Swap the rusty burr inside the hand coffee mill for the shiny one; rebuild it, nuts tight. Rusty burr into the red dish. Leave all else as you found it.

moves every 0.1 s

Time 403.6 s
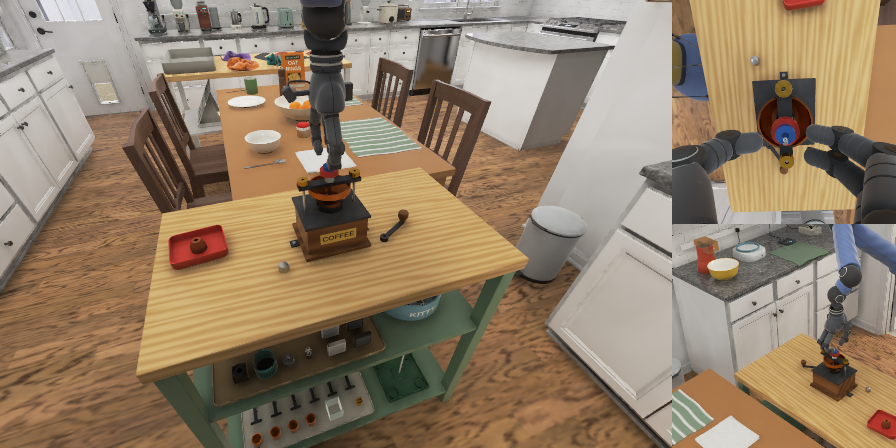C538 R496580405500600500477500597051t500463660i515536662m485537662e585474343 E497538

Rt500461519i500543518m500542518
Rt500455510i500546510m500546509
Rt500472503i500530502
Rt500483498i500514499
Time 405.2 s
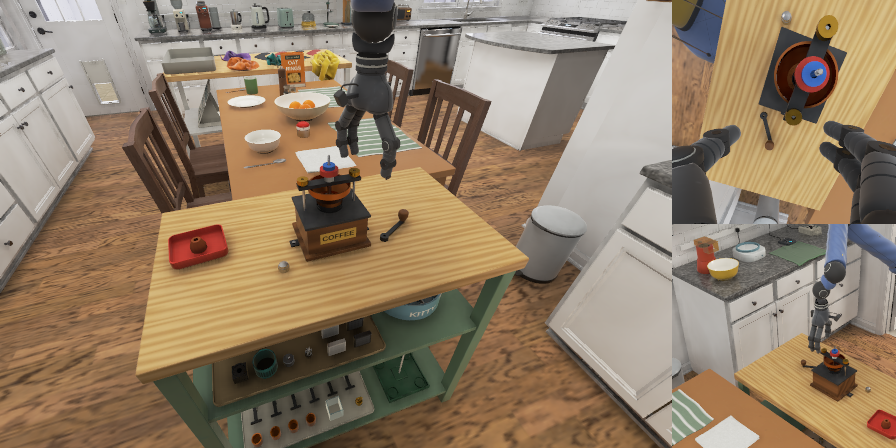C538 R518583411499600500440500580104t500432677i515560678m485558678e599473337 E497538

R534518508500483499500t500508500i500488500m500488500e517508500
R533522508500483499500t500509500i500488500m500488500e517510501
R532526508501483500500t500509500i500488500m500488500e518514503
R532531508501483500500t500509500i500488500m500488500e525526508
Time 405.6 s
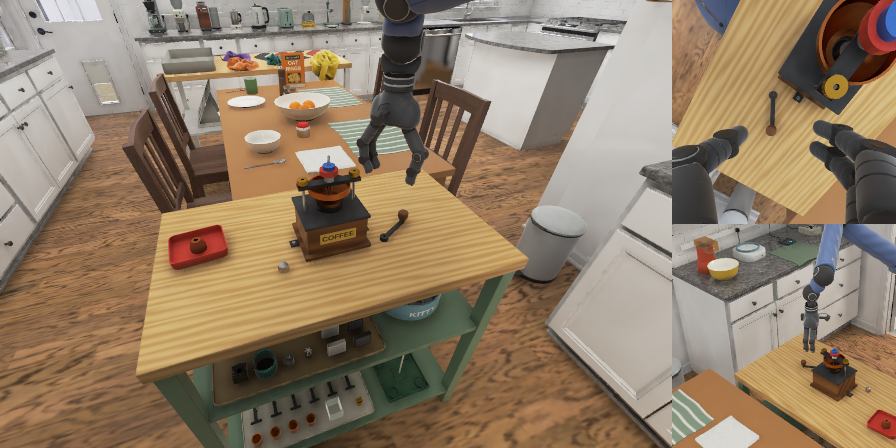C538 R533593415500600500422500562080t500443677i515545678m485544678e606477337 E497538

R531535508500484500500t500509500i500488500m500488500e524531511
R525540507500487500500t500511500i500495500m500495500e523536514
R518539504501490499500t500511500i500495500m500496500e520537515
R510533501501494499500t500512500i500497500m500498500e513529512
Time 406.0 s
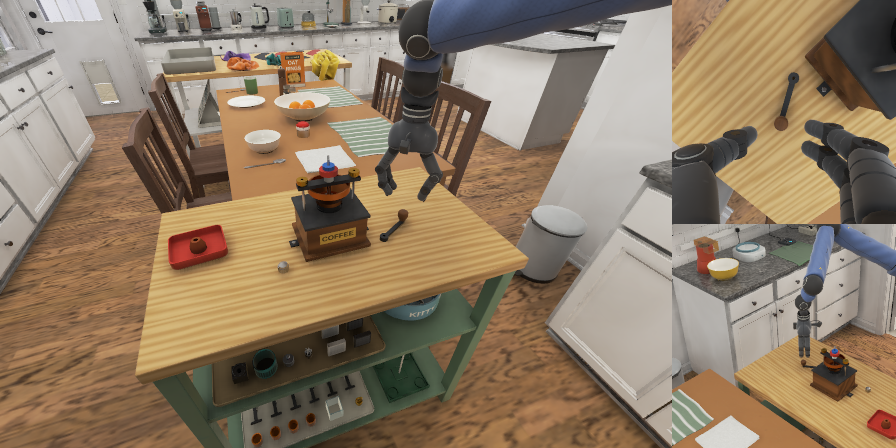C538 R543607419499600500412500547060t500453677i515536678m485535678e616491342 E497538

R504524500t500501500i500498500e505518508
R500513499t500504499i500495499m500495499
R499505499500500500500t500504500i500499500m500499500
R499501499
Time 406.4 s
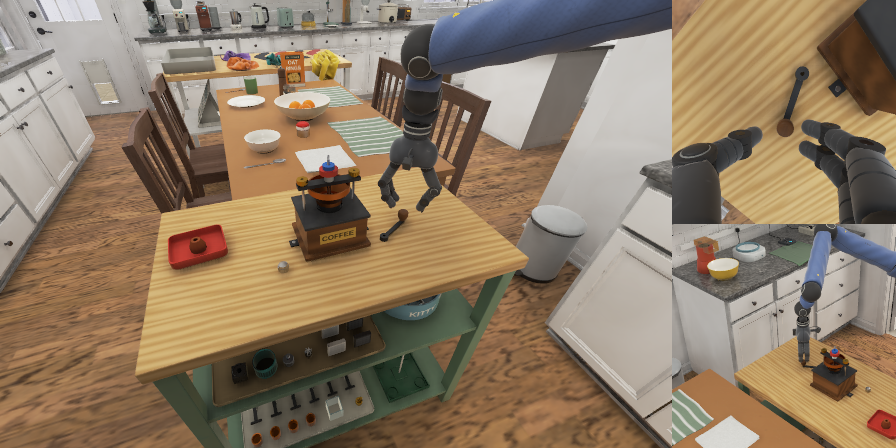C538 R545617419500600500410500543047t500461677i515532678m485531678e618495344 E497538

Rt500501500
Rt500505499i500496499m500497499
Rt500503500i500501500m500501500
R499499499t500502500i500501500
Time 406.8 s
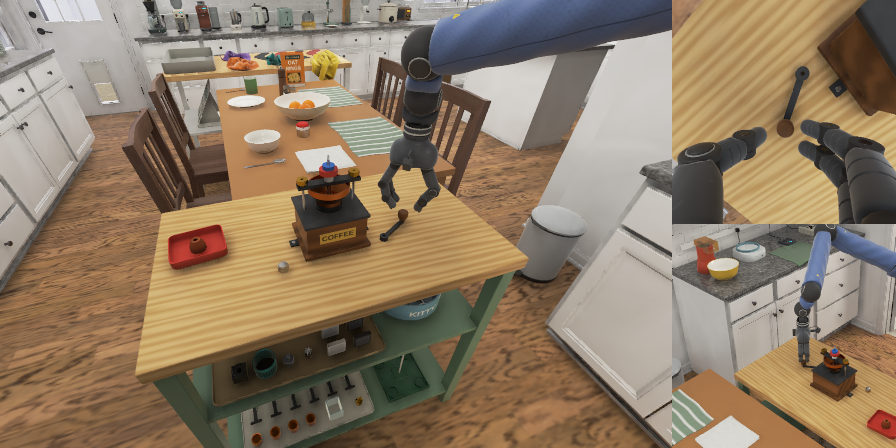C538 R545617419500600500410500543042t500466677i515531678m485531678e618496344 E497538

R500504499
R500511499
R500516499
R500517499
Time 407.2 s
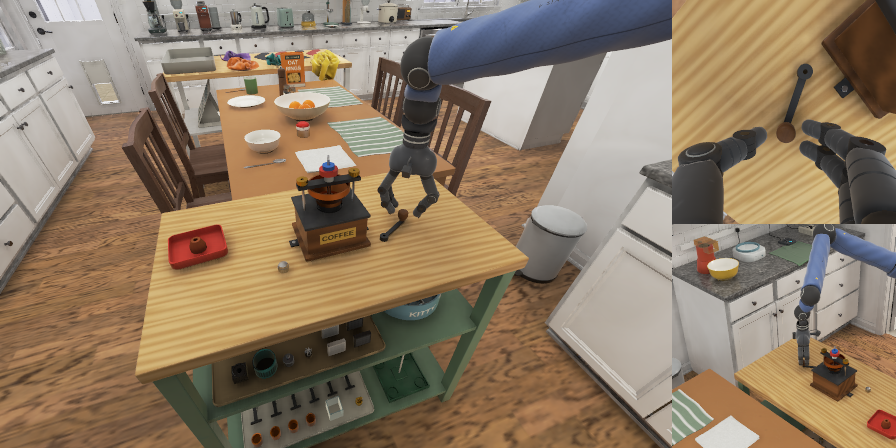C538 R546623419500600500410500543044t500466677i515532678m485532678e618498345 E497538

R499513499
R499506499e503512505
Re504509503
R500499498
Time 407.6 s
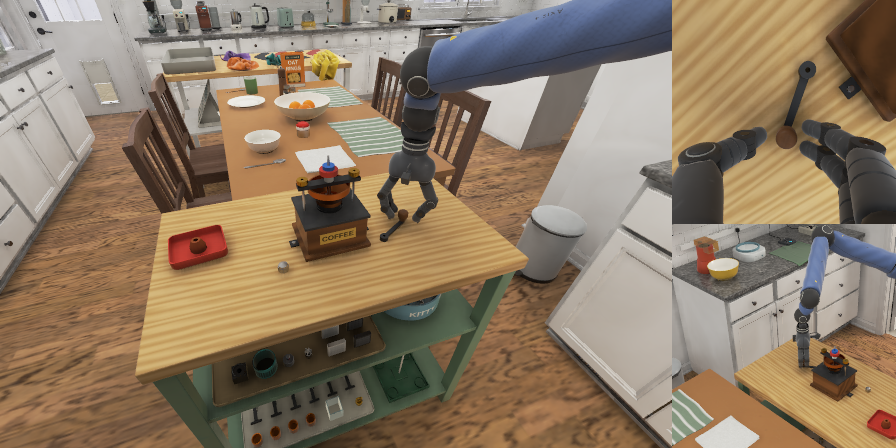C538 R546626419500600500410500543044t500466677i515532678m485532678e619502347 E497538

hold
hold
Rt500504500i500496500m500496500
Rt500512500i500488500m500488500
Rt500512500m500488500
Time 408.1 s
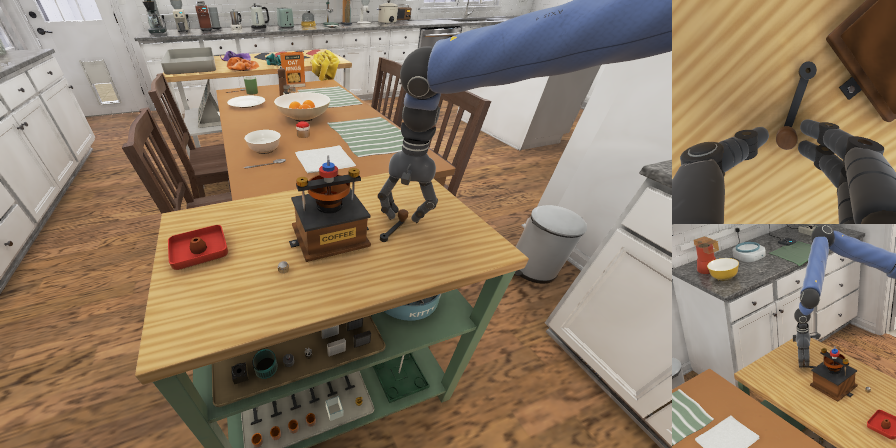C538 R546626419500600500410500543035t500471677i515528678m485528678e620502347 E497538

Rt500512500i500488500m500488500
Rt500503499i500498499m500498499
Rt500508497i500494498m500494498
Rt500513494i500491496m500490496
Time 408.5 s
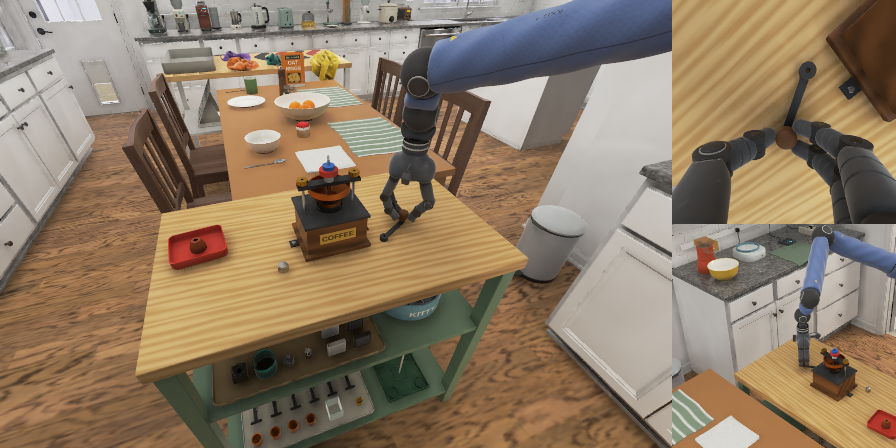C538 R546626419500600500410500543019t500479676i515520678m485521678e620502347 E497538

Rt500516494i500488496m500487496
R499498499t500515494m500487495
R499494499t500515494i500488496m500486495
R499488499t500515494
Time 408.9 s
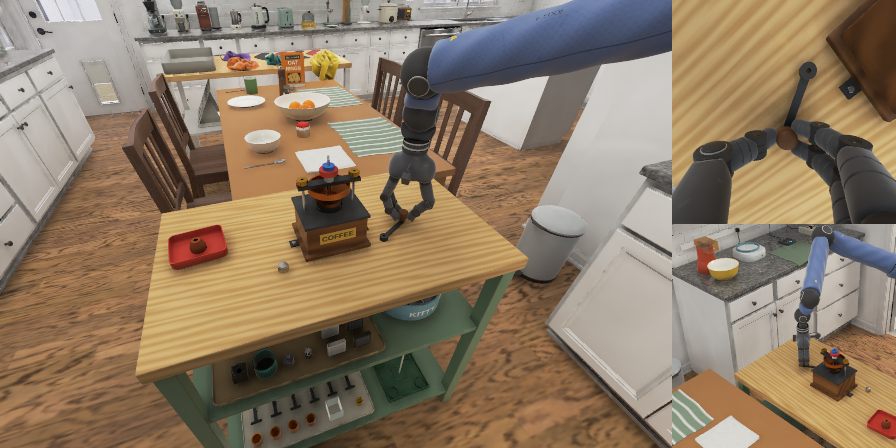C538 R546625419500600500410500543016t500481676i515519677m485520678e620502346 E497538

R498477499500501500500t500516494i500488496m500485495
R497467499
R495458499500502500500t500517493i500487496e494481492
R492452499500503499500e491477491
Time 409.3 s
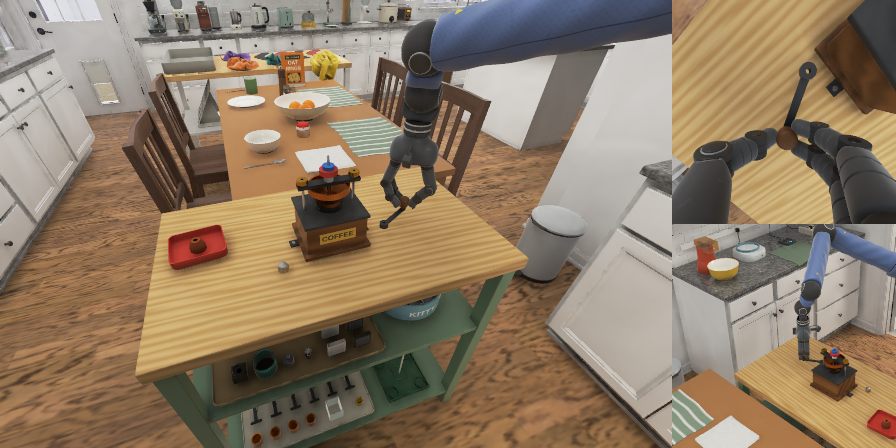C538 R545613419499600500411500545015t500481676i515518677m485520678e619496343 E497538

R489448498500504499500e488477492
R485448498500505500500e486478493
R481450497500506500500e482476493
R479452497500507500500e474467490
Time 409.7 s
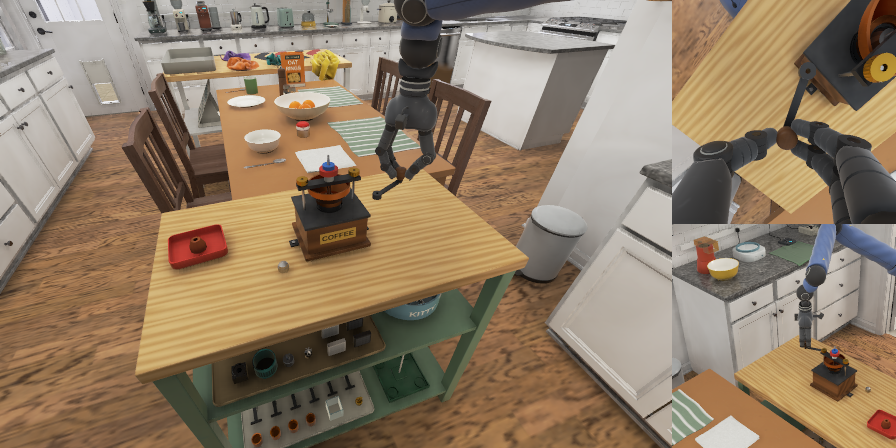C538 R539591418500600500414500551015t500481676i515518678m485520678e614485339 E497538

R475453496500509500500e471468491
R472454496500510499500e470474493
R469458496499511500500e466473492
R467463496499512500500e466476493
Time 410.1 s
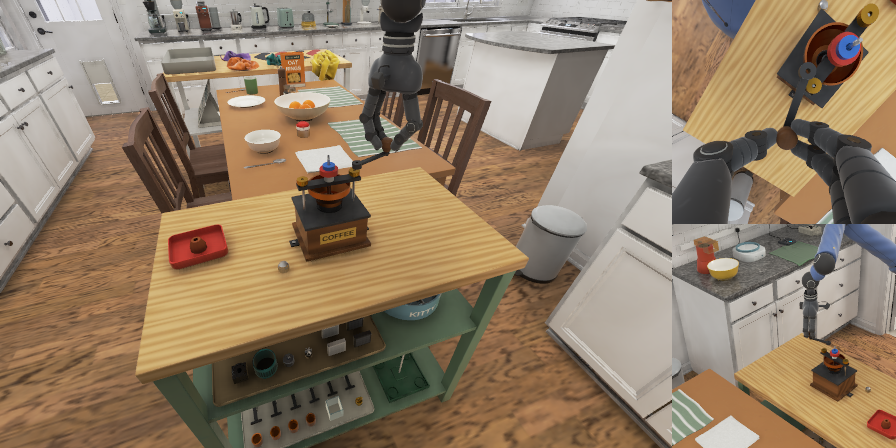C538 R528573417500600500423500563015t500481676i515518678m485520678e601471334 E497538

R469471495500511500500e473486498
R474482496500509500500
R483493498500506500500
R489502498500504500500
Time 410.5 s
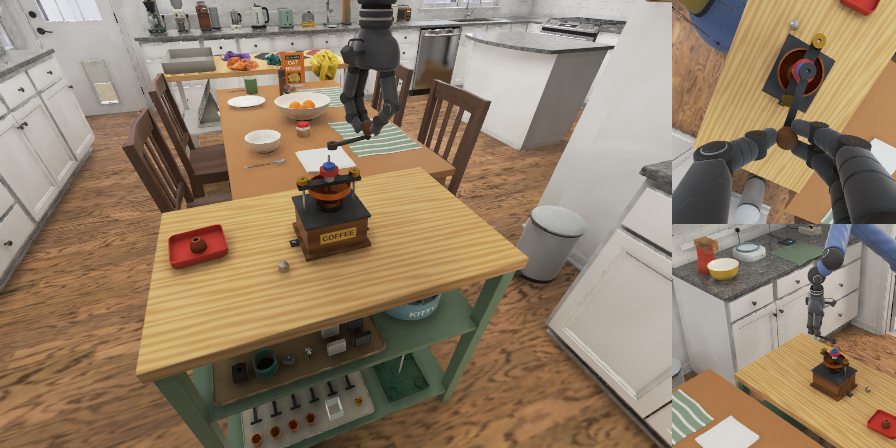C538 R517564416500600500432500573015t500481676i515518678m485520678e592466334 E497538

R495505498
R498504498
hold
hold
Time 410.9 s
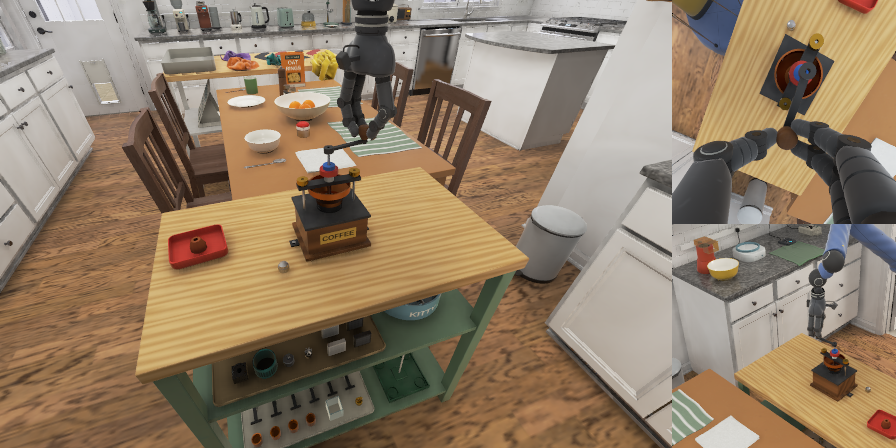C538 R516567415500600500433500574015t500481676i515518678m485520678e592468335 E497538

hold
R499500498500499501500
R499502497
R500504497
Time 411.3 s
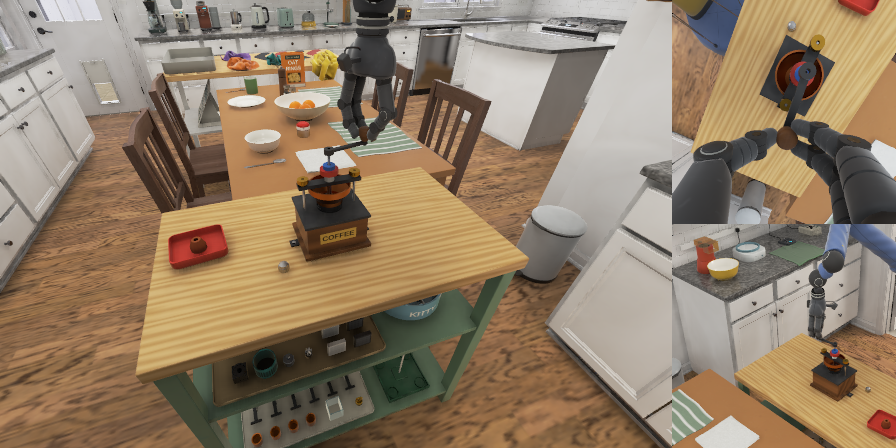C538 R516567415499600500432500574015t500481676i515518678m485520678e593468335 E497538

R499504498
R498503499
R498502499
R499501499
